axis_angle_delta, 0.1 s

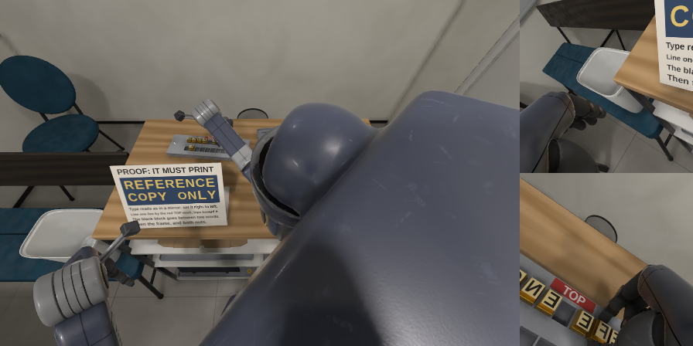R 486 -522 36, -2 5 -100, 37 -93 -5, 11, tips 15 26 125, 15 62 126, 6 44 68, -10 40 60, -22 40 55. L 428 4 97, 0 0 -100, -100 0 0, 96, tips 15 12 123, 21 -106 124, 4 -106 125, -13 -107 122, -28 -104 102. Base. Head -62 54. Camera 67 -66 639, 27 -52 -81, -88 -47 0

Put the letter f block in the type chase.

right position: 0.0 0.0 -0.1; rotation: 0.96 0.23 0.18 0.2; gripper: 1.7; thumb: 0.0 -0.4 0.0; index: -0.1 0.5 0.0; middle: 0.0 0.0 0.0; ring: 0.0 0.0 0.0; little: 0.0 0.0 0.0
left position: 0.0 0.0 0.0; rotation: -0.22 0.98 -0.03 0.1
base: 0.0 0.0 0.0
head: 0.1 0.0
